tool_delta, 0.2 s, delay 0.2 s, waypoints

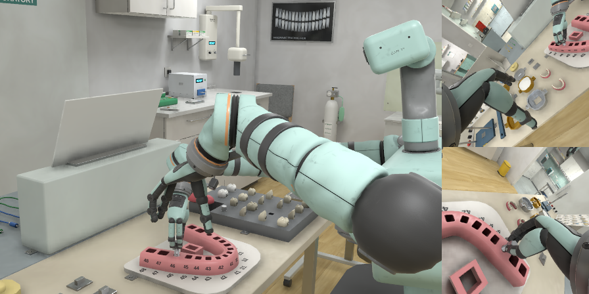R -90 478 1030, 0 100 -2, -19 -2 -98, 8, tips 13 28 104, 19 47 104, 6 51 106. L -55 289 705, 0 100 0, 86 0 -52, 81, tips 13 10 103, 18 -89 104, 3 -90 105. Base. Camera 556, 1 23 97, 100 -2 0

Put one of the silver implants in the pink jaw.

R500499512498500500492t500502499i500501500m499497499 L500500500500500500500 B499500500
